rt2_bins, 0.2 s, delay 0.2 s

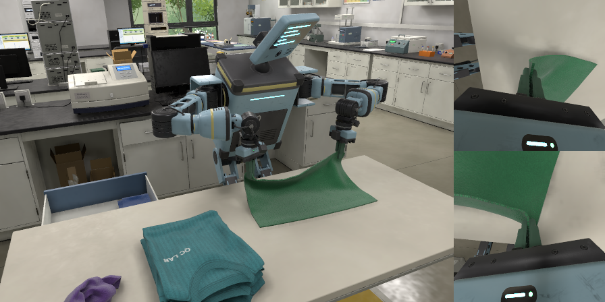R 417 -207 915, 1 1 -100, 35 -94 -1, 3. L 414 212 915, 0 -8 -100, 100 1 0, 3. Base. Camera 1545 -747 1516, -86 34 -37, 38 93 -3

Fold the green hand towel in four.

0 128 128 128 128 128 128 251 128 128 128 128 128 128 250 128 128 128
